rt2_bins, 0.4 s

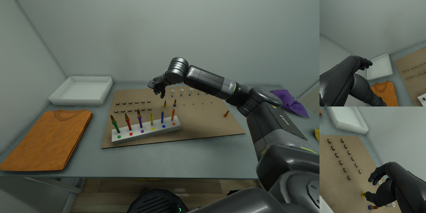R 549 -169 969, 6 -7 -100, 96 29 4, 25, tips 15 27 124, 23 66 126, 7 67 125, -10 40 66, -22 39 60. L 524 152 1371, 0 0 -100, -100 0 0, 96, tips 15 12 123, 21 -106 124, 4 -106 125, -13 -107 122, -28 -104 102. Base. Head -17 44. Camera 95 -25 1373, 66 -21 -72, -29 -96 1

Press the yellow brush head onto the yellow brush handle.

0 153 94 85 128 129 128 189 128 128 128 128 128 128 128 128 128 128 128 128 128 128 128 128 128 128 128 128 128 0 128 128 128 128 128 128 128 128 128 128 128 128 128 128 128 128 128 128 128 128
